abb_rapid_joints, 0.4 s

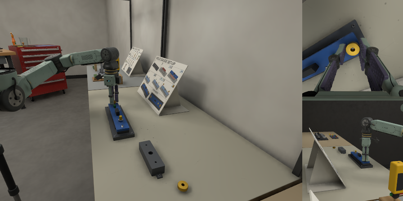R joints -59 101 75 110 74 100 165, 673 16 865, 0 0 -100, 63 77 0, 28. Torso joints 543. Camera 425 -815 1206, 47 80 -37, 86 -50 2
MoveAbsJ [-58.5,101.1,75.2,109.8,74.3,99.8,165.3], vmax, fine, tool0;
g_MoveTo 28.1;
Set_torso [543.2];

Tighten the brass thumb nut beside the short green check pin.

MoveAbsJ [-58.7,101.7,75.5,109.8,73.9,99.3,159.1], vmax, fine, tool0;
g_MoveTo 38.3;
